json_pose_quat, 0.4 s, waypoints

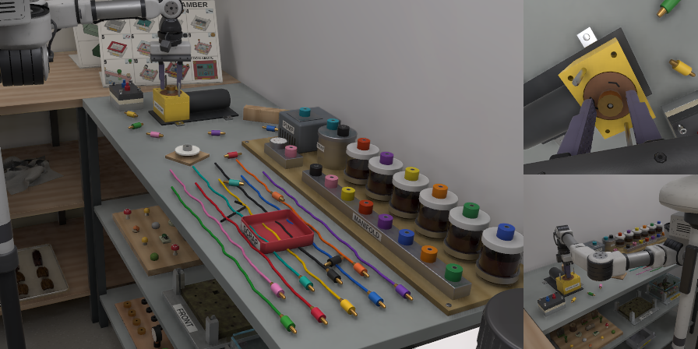R 720 231 98, 0 0 -100, -91 41 0, 35. Base. Camera -174 -1436 680, 54 73 -41, 82 -58 5
{"arm": {"position": [0.720, 0.231, 0.098], "rotation": [0.001, -0.545, 0.838, 0.001], "gripper": 0.035}, "base": [0.000, 0.000, 0.000]}

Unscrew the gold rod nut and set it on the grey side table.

{"arm": {"position": [0.719, 0.231, 0.096], "rotation": [0.001, -0.272, 0.962, 0.000]}}
